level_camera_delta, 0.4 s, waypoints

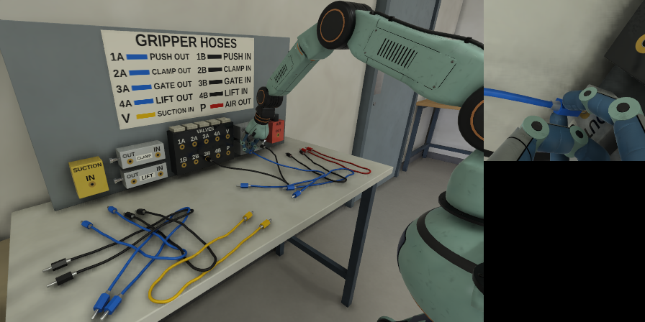R 31 359 1008, -27 91 31, -58 -41 70, 19, tips 0 28 102, 12 0 142, -12 0 143. Base. Camera 413, 0 37 93, 100 1 0

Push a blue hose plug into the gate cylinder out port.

R491498510500500500498t500500501i478499487m522499487 B500500500
